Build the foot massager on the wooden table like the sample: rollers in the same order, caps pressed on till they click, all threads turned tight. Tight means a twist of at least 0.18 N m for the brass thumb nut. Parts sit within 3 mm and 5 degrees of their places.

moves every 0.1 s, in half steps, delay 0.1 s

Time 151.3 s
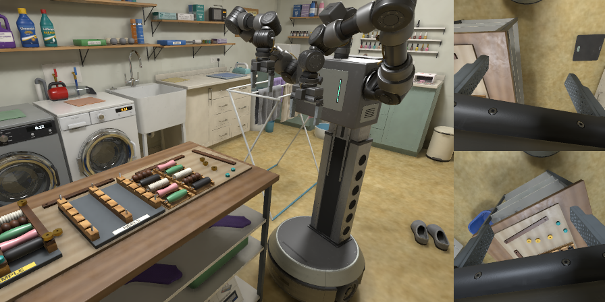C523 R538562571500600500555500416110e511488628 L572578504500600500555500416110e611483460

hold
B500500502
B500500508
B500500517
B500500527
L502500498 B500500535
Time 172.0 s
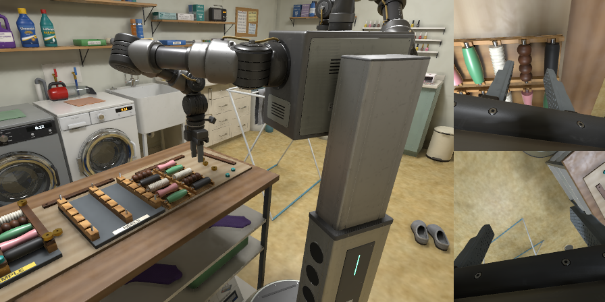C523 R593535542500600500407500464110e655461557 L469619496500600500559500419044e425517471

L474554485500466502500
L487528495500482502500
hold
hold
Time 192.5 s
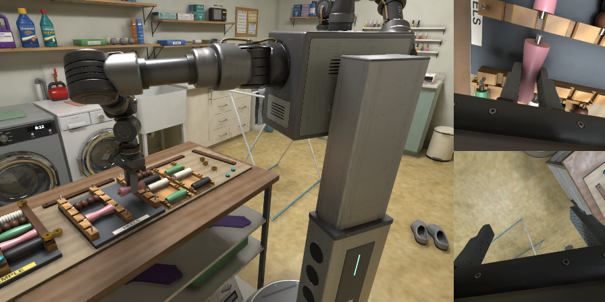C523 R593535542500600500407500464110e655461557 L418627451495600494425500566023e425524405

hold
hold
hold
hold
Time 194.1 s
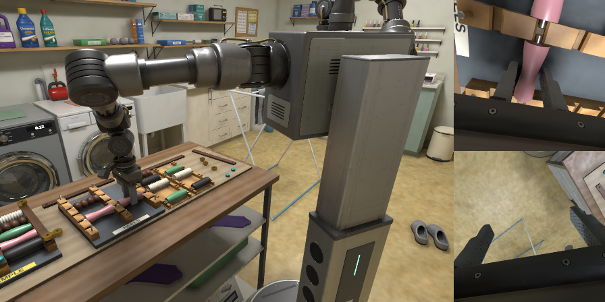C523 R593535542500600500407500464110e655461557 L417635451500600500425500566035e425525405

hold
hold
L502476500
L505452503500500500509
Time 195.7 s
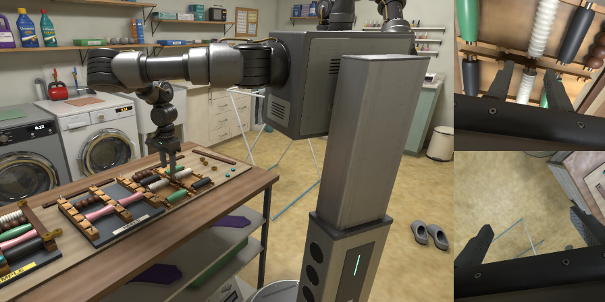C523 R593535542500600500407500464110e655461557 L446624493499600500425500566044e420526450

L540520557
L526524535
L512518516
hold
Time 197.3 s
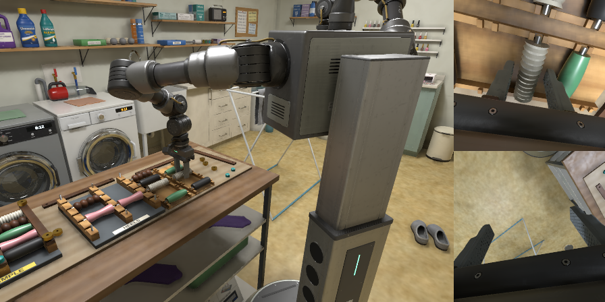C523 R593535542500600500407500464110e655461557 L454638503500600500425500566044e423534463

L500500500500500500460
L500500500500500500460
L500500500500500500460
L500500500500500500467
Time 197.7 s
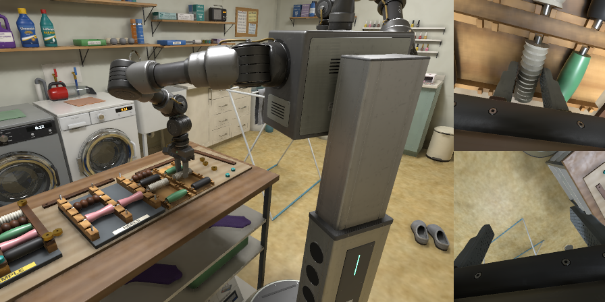C523 R593535542500600500407500464110e655461557 L454638503500600500425500566029e423534463

hold
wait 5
L500476500
L497450496
L480428490e488454472
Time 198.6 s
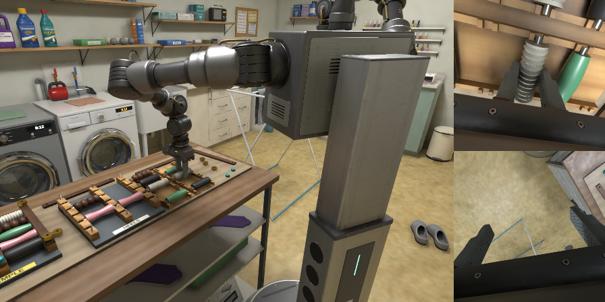C523 R593535542500600500407500464110e655461557 L454636503500600500425500566029e423532462

L457426478e483448448
L427444464
L404468453
L391490445
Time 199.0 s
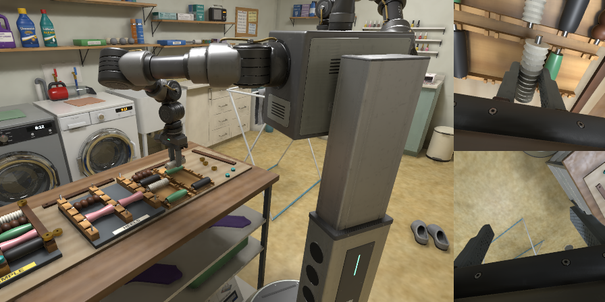C523 R594535542500600500407500464110e655461557 L446624500500600501425499566029e420525453

L387496446
L391500447496500503500
L391500449495500505500
L391500449493500508500
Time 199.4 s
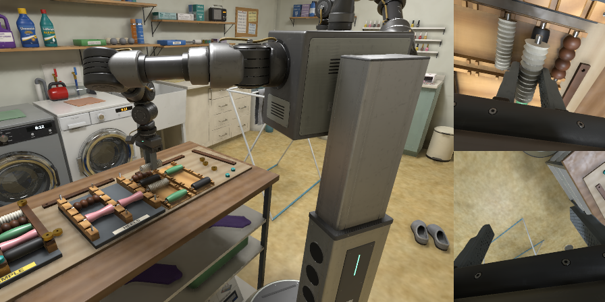C523 R593535542500600500407500464110e655461557 L421622487500600499425500566029e419524434

L391500447493500508500
L393506447493500508500e500496488
L402514451493500508500
L428524466
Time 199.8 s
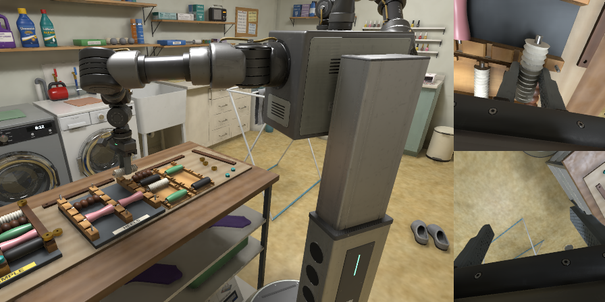C523 R593535542500600500407500464110e655461557 L402623478496600495425500566029e419524431

L457532480
L482524492
hold
hold
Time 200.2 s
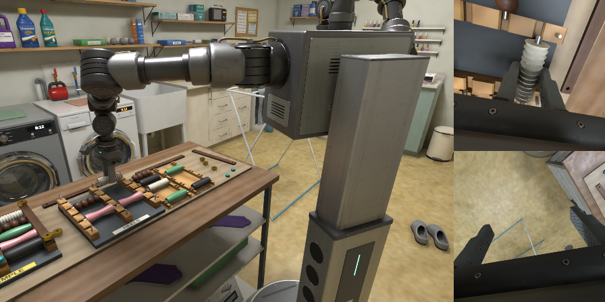C523 R593535542500600500407500464110e655461557 L391628473494600494425500567029e419525432

hold
hold
L501510504
L503522505502498498500
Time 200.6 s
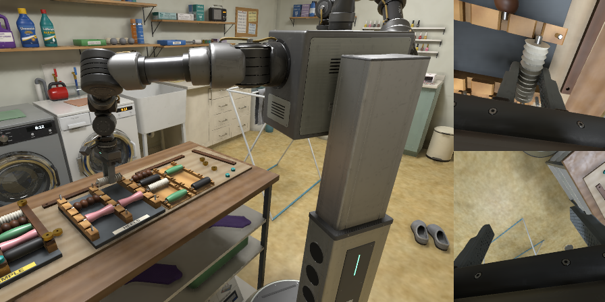C523 R593535542500600500407500464110e655461557 L391628473494600494425500566029e419526433

L503528504505498495500
L500526502511500492500
L500518500511502492500
L500512500507500494510
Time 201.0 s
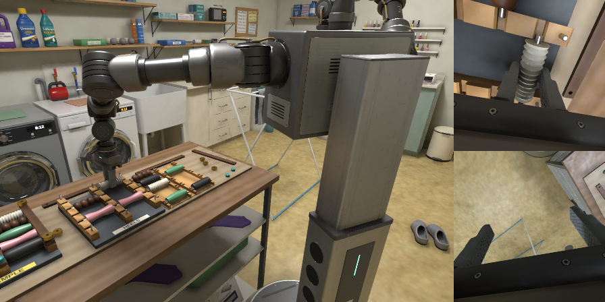C523 R593535542500600500407500463110e655461557 L391634473498600498425500566029e419528433

L500504500504500497506
hold
hold
hold
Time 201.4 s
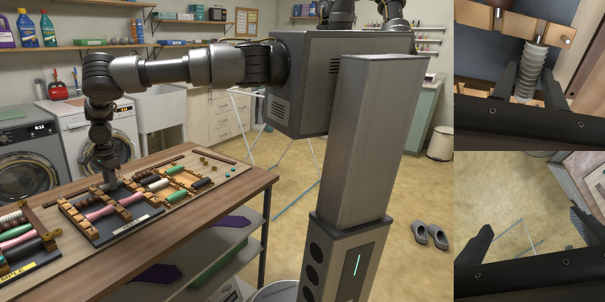C523 R593535542500600500407500464110e655461557 L392635474500600500425500566034e419528433

hold
hold
hold
L502476500
L505454503500500500509
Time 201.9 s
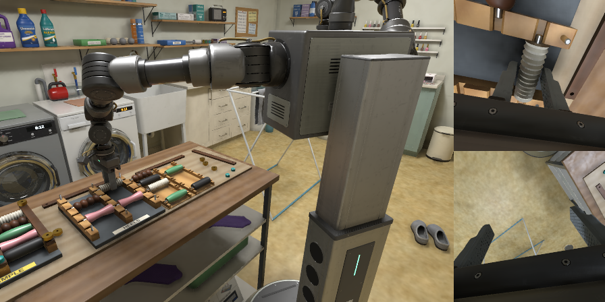C523 R593535542500600500407500464110e655461557 L392634473500600500425500566035e419527432

L520442527
L541450551
L560466573
L569486584e497492554
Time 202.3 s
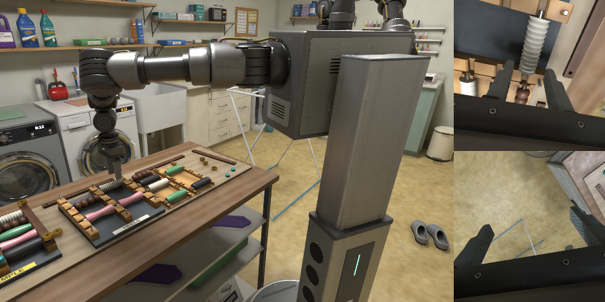C523 R593535541500600500407500464110e655461557 L398624482500600501425499566044e419524433

L569502586e499498566
L564510581e501500571
L549520557e502510559
L532526536
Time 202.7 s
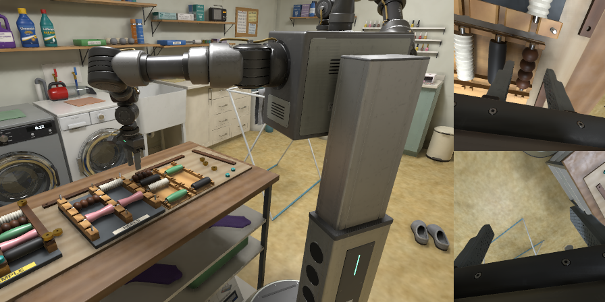C523 R593535542500600500407500464110e655461557 L411625497500600500425500566044e419525446

L515520515
hold
L500500500
hold
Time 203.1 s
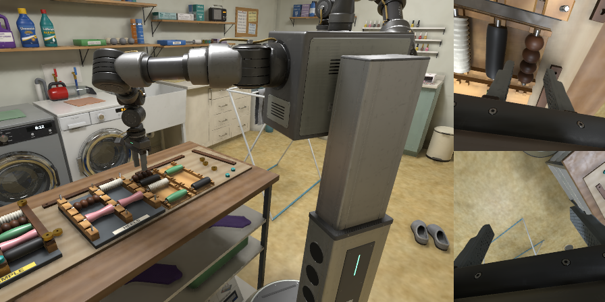C523 R593535542500600500407500464110e655461557 L413628499500600500425500566044e420526448

hold
L500518500
L500536500
L500548500
L498544500
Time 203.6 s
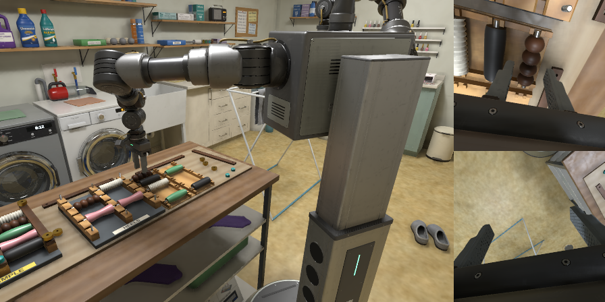C523 R594535542500600500407500464110e655461557 L413631499500600500425500566044e420528449

L500532500
L500516500
L500504500
hold
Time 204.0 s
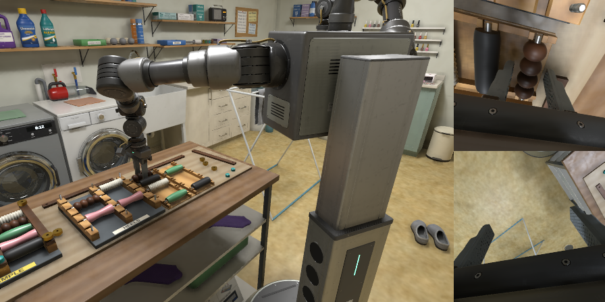C523 R593535542500600500407500464110e655461557 L413638499500600500425500566044e420531451

hold
L500500500500500500460
L500502500500500500460
L500502500500500500461
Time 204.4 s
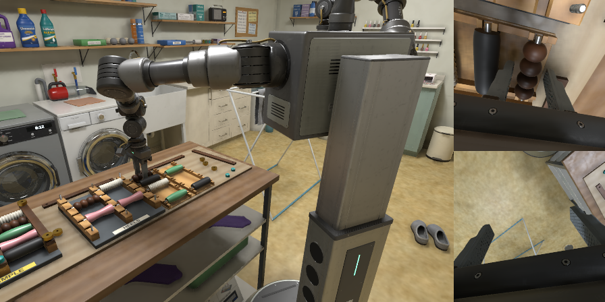C523 R593535542500600500407500464110e655461557 L413638499500600500425500566032e420531451

L500500500
hold
hold
L500476500
L500450498
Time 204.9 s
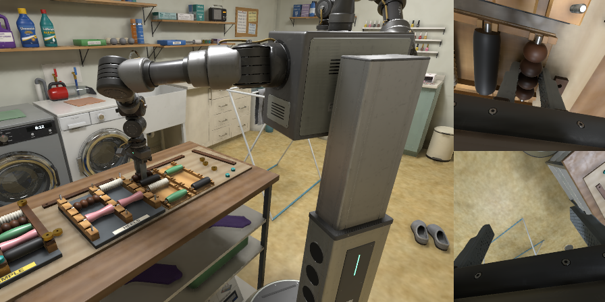C523 R593535542500600500407500464110e655461557 L413637499500600500425500566028e420531451

L495430485
L488428464
L477444437496500503500
L468466417495500505500
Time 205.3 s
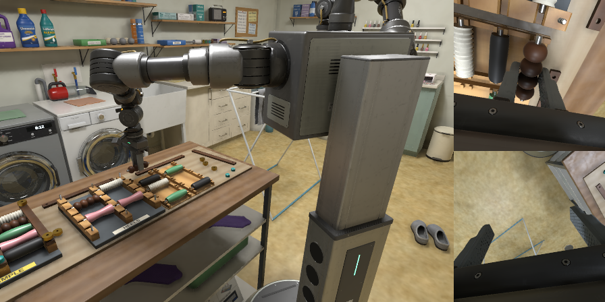C523 R594535542500600500407500464110e655461557 L410624493499600500425499566028e419525441

L464488403493500506500
L463498401493500506500
L467508409493500506500
L470516416493500506500
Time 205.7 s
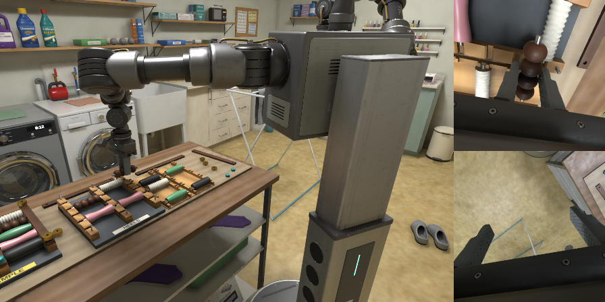C523 R593535542500600500407500464110e655461557 L403623474496600496425500566028e420524426

L480526441
L487530468
L493522487
hold
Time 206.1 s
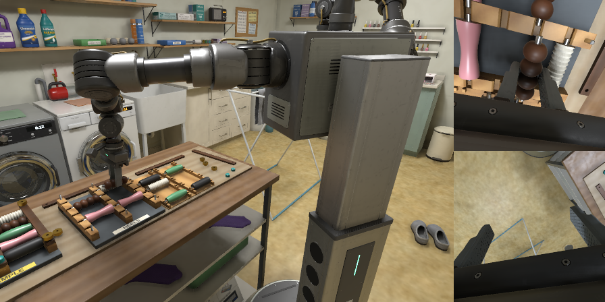C523 R593535542500600500407500464110e655461557 L400628466494600494425500566028e420525422

hold
hold
L502498500
hold
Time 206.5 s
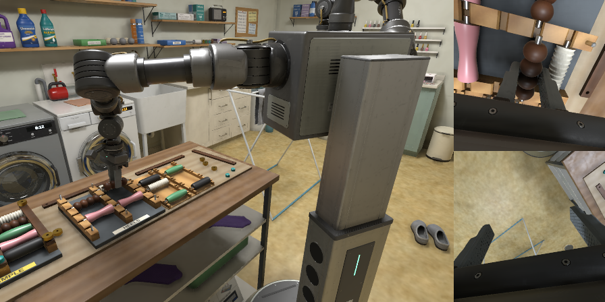C523 R593535542500600500407500464110e655461557 L400628466494600494425500566028e420525422

L502506502
L502516502
L502526502504500497500e498498509
L502526500509500492500
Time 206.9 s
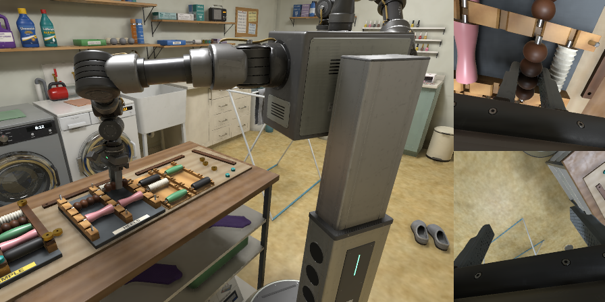C523 R593535542500600500407500464110e655461557 L400631466495600494425500566028e420526423

L500520500512500491500
L500516500509500492500
L500510500504500497510
L500504502502500498507
